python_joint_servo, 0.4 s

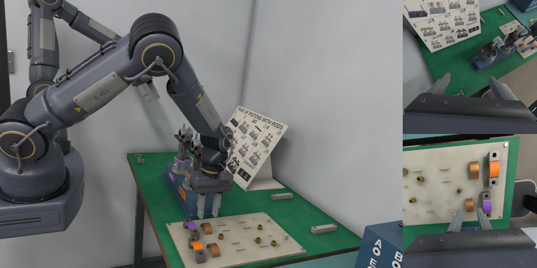R joints 15 46 14 95 -43 47 -62, 498 -239 58, 0 0 -100, -100 2 0, 34. L joints 9 0 -7 110 13 43 -63, 451 285 298, 47 -33 -82, -57 -82 0, 92. Torso joints 551. Base. Camera 152 -910 484, 39 88 -25, 92 -38 10
right.servo_j([0.263, 0.795, 0.245, 1.664, -0.754, 0.816, -1.080])
right.gripper.move(0.034)
left.servo_j([0.158, 0.007, -0.124, 1.921, 0.230, 0.756, -1.107])
left.gripper.move(0.092)
torso.move(0.551)
base.move(0.000, 0.000, 0.000)

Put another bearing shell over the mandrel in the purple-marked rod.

right.servo_j([0.266, 0.839, 0.230, 1.655, -0.779, 0.782, -1.091])
